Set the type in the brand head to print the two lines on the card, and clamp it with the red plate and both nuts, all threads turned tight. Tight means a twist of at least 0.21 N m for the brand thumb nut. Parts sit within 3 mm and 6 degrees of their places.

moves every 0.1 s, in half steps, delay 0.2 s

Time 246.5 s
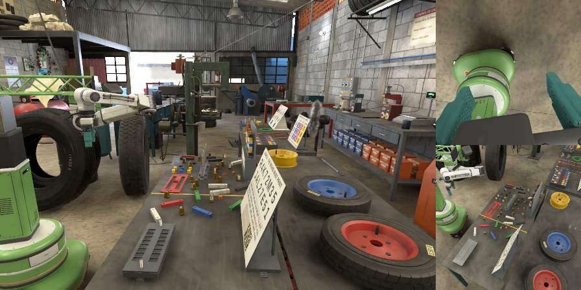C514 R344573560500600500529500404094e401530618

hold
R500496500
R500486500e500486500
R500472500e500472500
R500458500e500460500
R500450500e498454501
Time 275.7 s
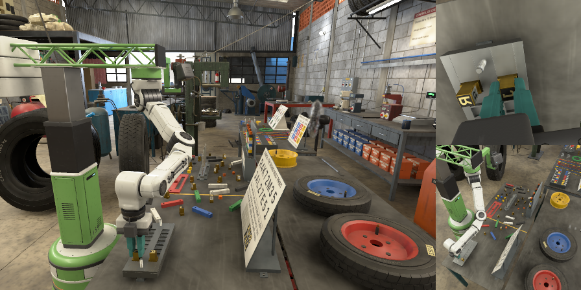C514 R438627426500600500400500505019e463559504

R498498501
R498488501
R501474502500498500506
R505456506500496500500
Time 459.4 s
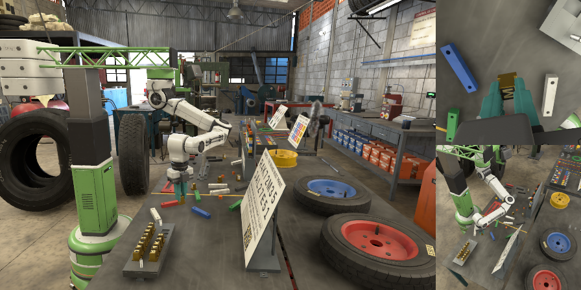C514 R461614489500600501414500449017e502554561

R470496375497558499500
R473498382497554499500
R481510407497544499500
R488524435497530499500
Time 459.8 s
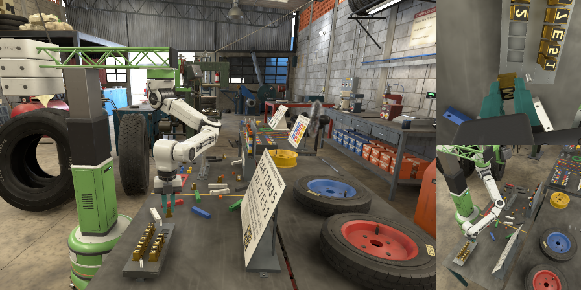C514 R454614463500600501401500490017e487548538

R497540466497516499500
R502548486
R507540496
R504526500500500500500
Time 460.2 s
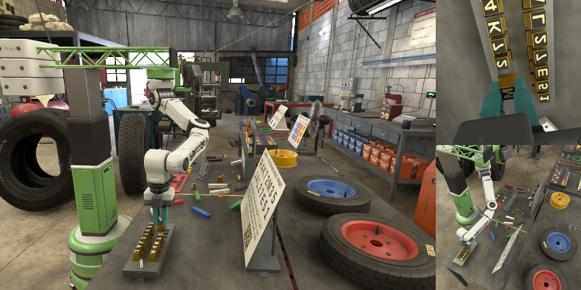C514 R452621453500600500400500504017e478550531

R504512498
hold
hold
R501498502
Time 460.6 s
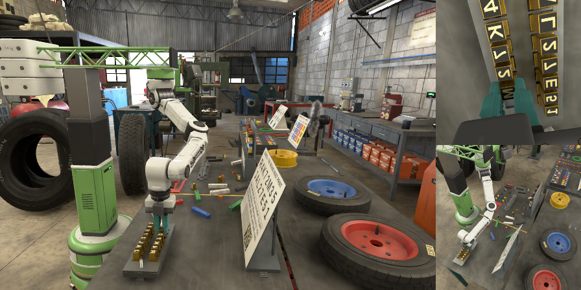C514 R452625453500600500400500505017e476552531

hold
R501500502
R501502502
R501508502
R498514501
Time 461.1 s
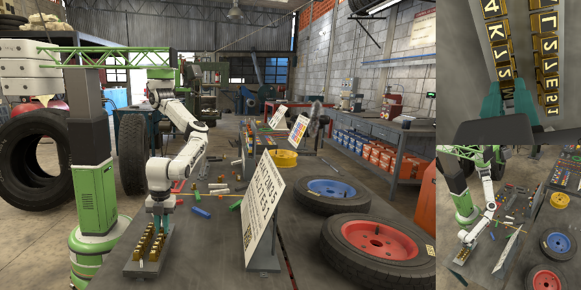C514 R452625453500600500400500504017e477552531

R498510501
R500504500
hold
hold
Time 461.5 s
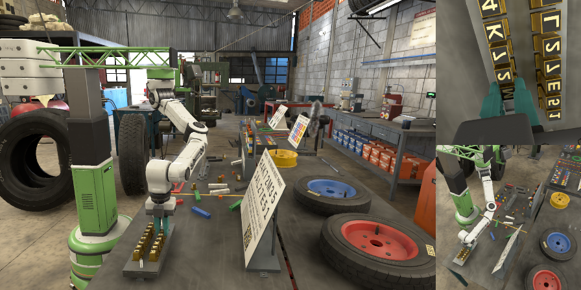C514 R452627454500600500400500505017e476553531

R502502499499500498510
R502502499500500500509
R500502500500500500500
hold
R501502502
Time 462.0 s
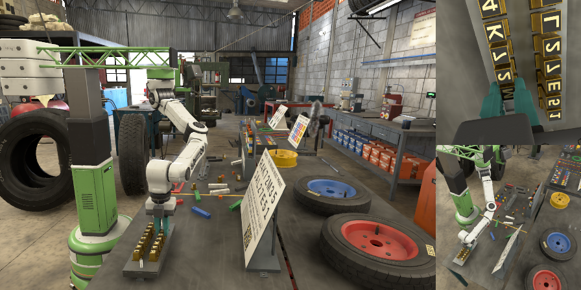C514 R452627453500600500400500505017e476553531

hold
R500492500
R500480500
R500462504500500500506
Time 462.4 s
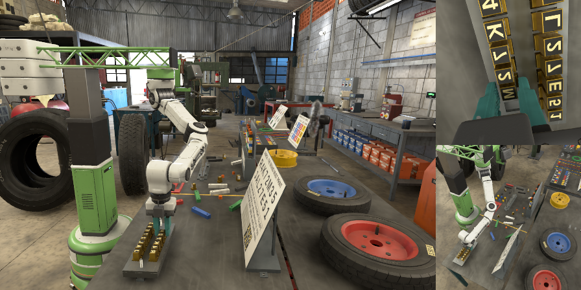C514 R452627454500600500400500505026e476553531

R500448513500498500500e527476509
R499448538497492499500e547480528
R499462572497486499500
R504480598498482501500
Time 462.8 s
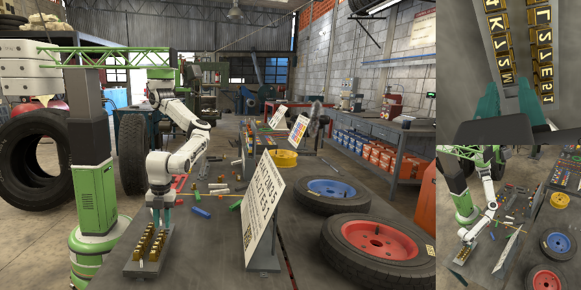C514 R452618457500600499400500502031e483549534

R504492612498478501500e567522587
R506500622496476500500e563524596
R510502629496474500500e558526605
R516502632496474500500e551526613
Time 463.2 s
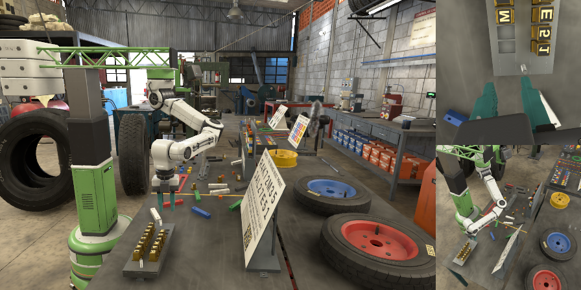C514 R453615480501600496401501487032e497553552

R521502633497474499500e543526619
R525502633497474499500e537518625
R530504630497474499500e529514633
R537502629497474499500e520510641
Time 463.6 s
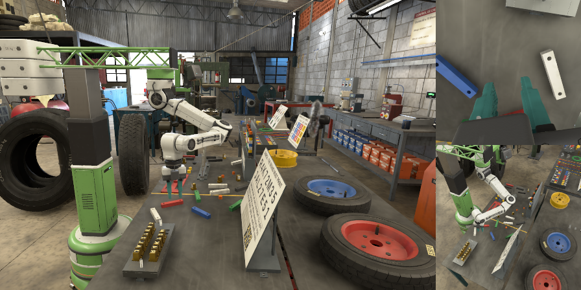C514 R458615508503600492405500468032e507558578

R543502628497474499500e512498648
R547502624497476499500
R548500617497478499500
R551502613499478498500
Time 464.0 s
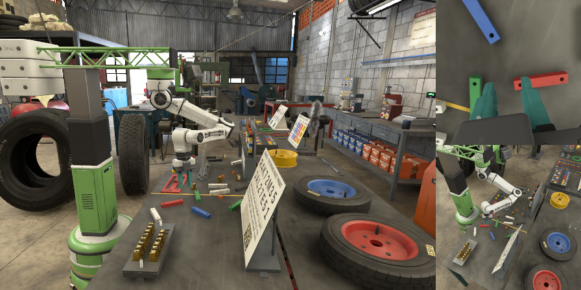C514 R466616535505599490413500451032e510558610

R556502615498478496500e467460655
R558500618498480496500
R558500618499482498500
R552502615499484498500
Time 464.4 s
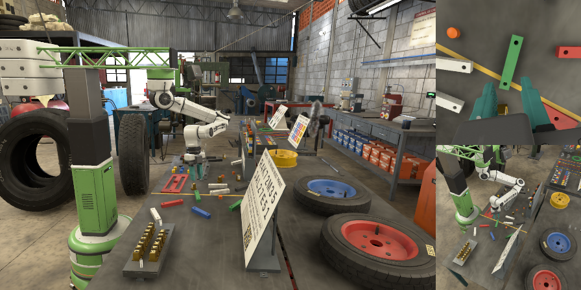C514 R478616560509599489422500438032e502551644

R547500615499484498500
R542500617497484499500e401432616
R537500620497482499500e390434603
R531500623498482496500e364468591
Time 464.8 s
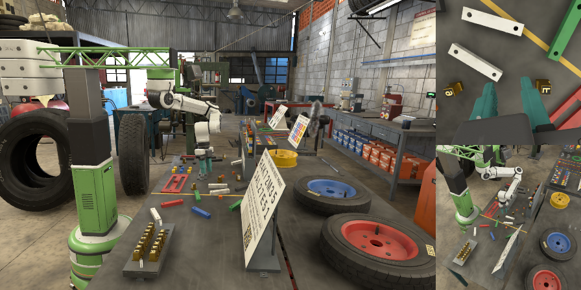C514 R489616585511599488430500429032e483538672

R530500625498480496500e338504582
R530502630498480496500e339508561
R532502629498478496500e353508541
R535504625498478496500e384498523
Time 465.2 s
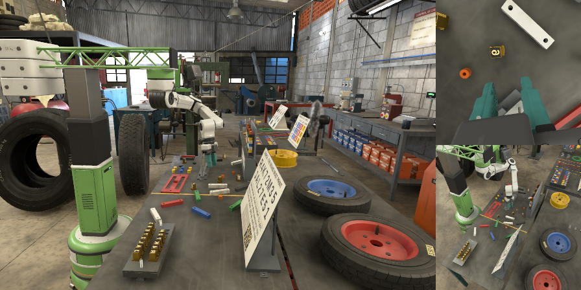C514 R495617612515598489441500419032e451535690

R539504619498478496500e418488514
R542504617498476496500e442482509
R549504618497474495500
R557504621499474494500
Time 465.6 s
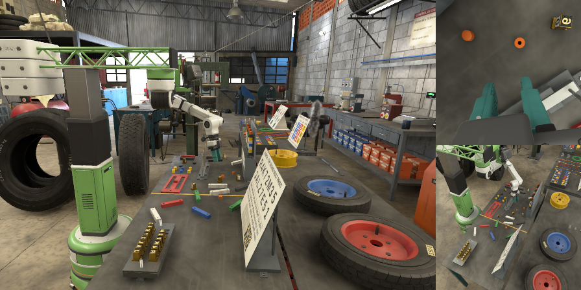C514 R504617639520598490455500411032e431533694

R564506620499474494500
R569506618500474496500
R572504614500474496500e523512497
R576504610499474494500e536514496
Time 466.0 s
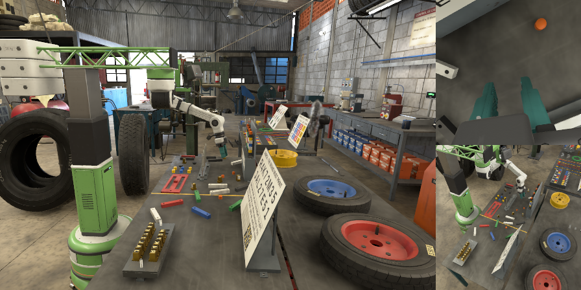C514 R517619665525597493473500404032e428535693

R582504607499474494500e547518492
R582506604499474494500e557520490
R583506595502476495500
R584506595502476495500
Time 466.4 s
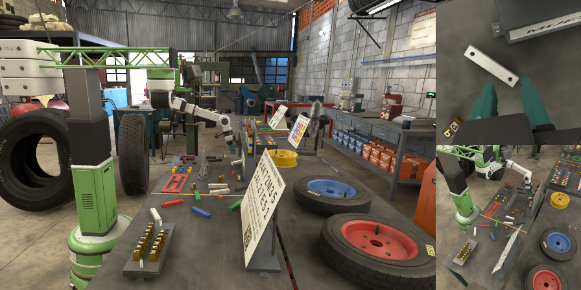C514 R534620688529596497492499400032e438539692

R591504594502474495500
R588508588502476495500
R579516575502480495500
R558520554503484496500
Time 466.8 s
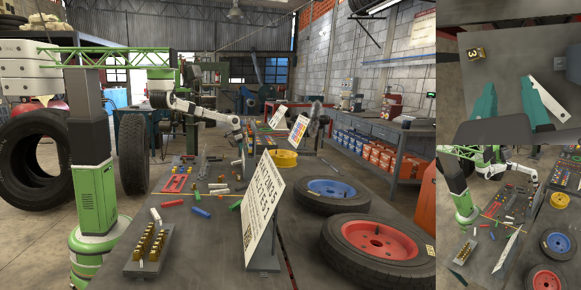C514 R552621709532595503510499400032e456544686

R535520530503490496500
R517514512
hold
R504500498
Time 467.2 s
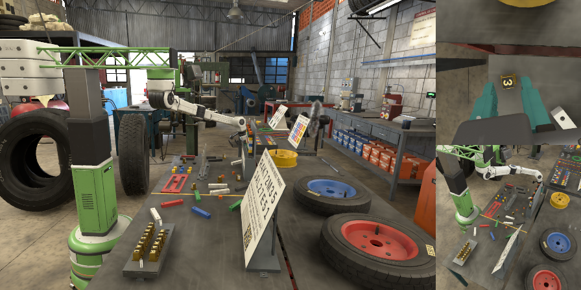C514 R560625717534594506518499402032e468548679

hold
hold
R497516499500502500500
R496532502501504502500
R498538501
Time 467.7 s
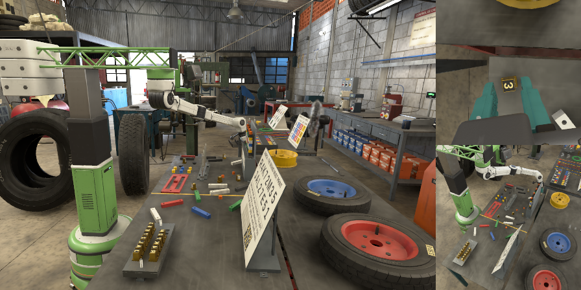C514 R560625717534594506517500402032e469548679

R499532498500502500468
R499522498
R500514500
hold
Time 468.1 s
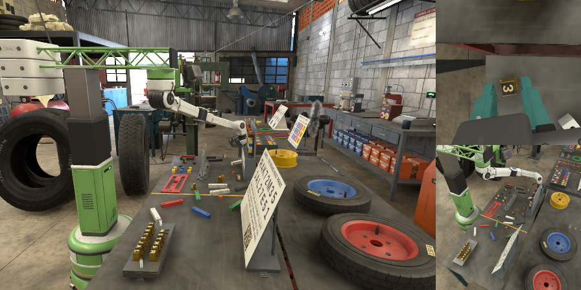C514 R560633717534594505516500401032e472553675

hold
hold
hold
hold
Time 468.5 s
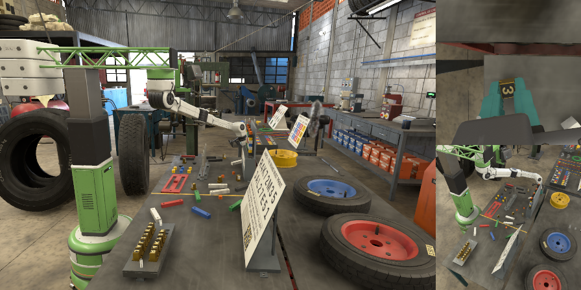C514 R560634717534594505515500401018e472553675

hold
R500486500
R499472498
R492452493500502500500e468466531
R482442482500504500500e450458543
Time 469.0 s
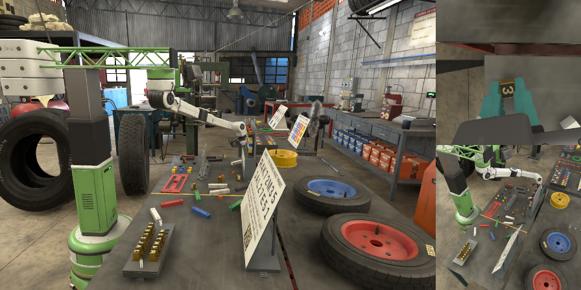C514 R560631717534594506516500401017e471552676

R460446464500510500500e425462550
R440462442498518501500e408474548
R425474425498522501500e398478541
R419482413498524501500e402482532
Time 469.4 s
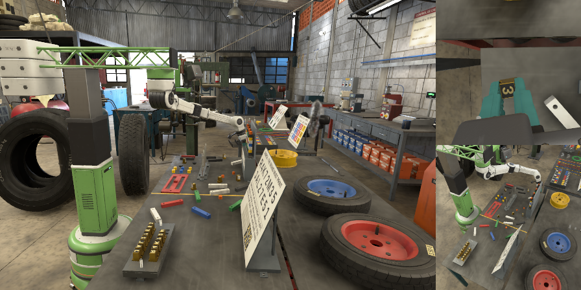C514 R552621710534594504508501400017e456544686

R416486405498526501500e405482524
R413488400498528501500e410484517
R415486395498528501500e421484512
R419486390498528501500e430484508
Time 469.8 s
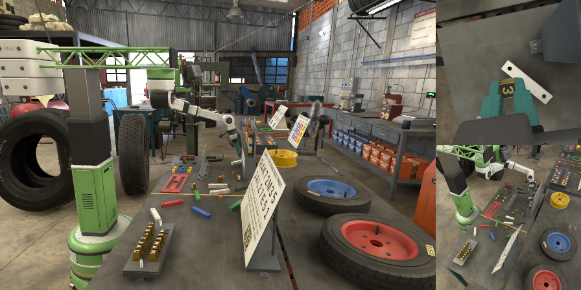C514 R535618690534594497490501401017e435540692

R422486387498530501500e440484505
R426486385498530501500e453484503
R433486381498528501500e470486502
R438486379500528500500e479490502
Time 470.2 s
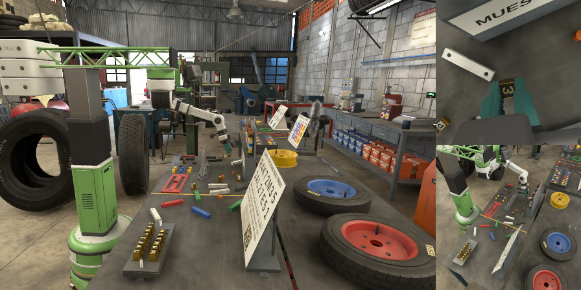C514 R518615667533594490469500405017e422536693

R444484376500530500500e498492501
R451486373498528501500e518500500
R461486375498526501500e536506500
R469488377498524501500e553514499
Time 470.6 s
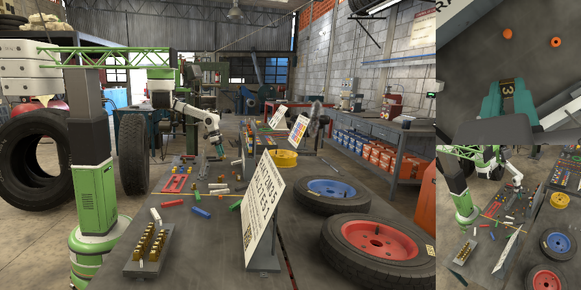C514 R506612641530594484451500413017e421534693

R477488376500524500500
R481488371500522500500
R486488367500520500500
R488490368500520500500
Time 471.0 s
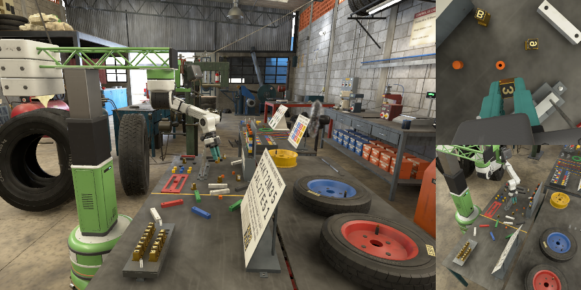C514 R500610614526594478436500423017e437539692

R487490368498518501500
R483490370498516501500
R477492371499514498500
R467492374499514498500
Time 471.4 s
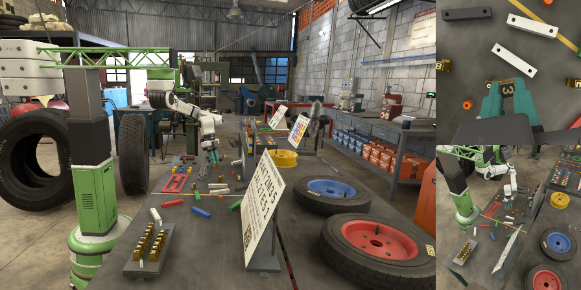C514 R497608585523594475427500432017e464551681

R455492377500514500500
R448492381500514500500e598546374
R443492388500514500500e584540367
R439492394499516498500e567538365
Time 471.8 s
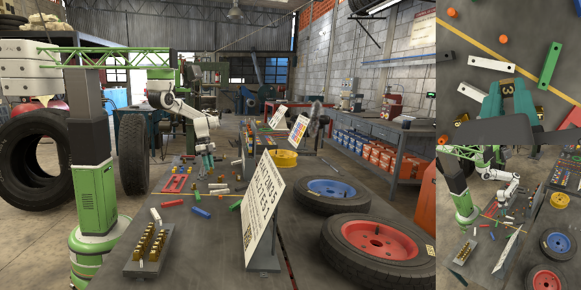C514 R488607559520594473420500440017e488562656

R435494394497516499500e553536358
R430494389498518501500
R430498385500522500500
R434502383500524500500
